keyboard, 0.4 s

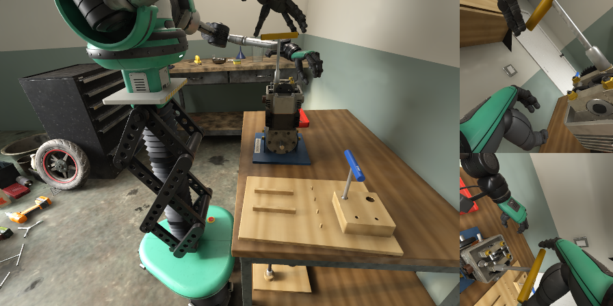R 152 37 815, 1 90 -43, 99 4 12, 96, tips 16 -21 120, 23 117 119, 4 135 117, -15 130 111, -34 116 93. L 303 199 873, 26 81 -53, -31 59 74, 42, tips 15 -18 124, 21 -75 125, 4 -76 125, -9 -41 57, -21 -41 52. Base. Camera 1242, -3 51 86, 100 6 0

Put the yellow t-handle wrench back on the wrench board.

R> f3 s1
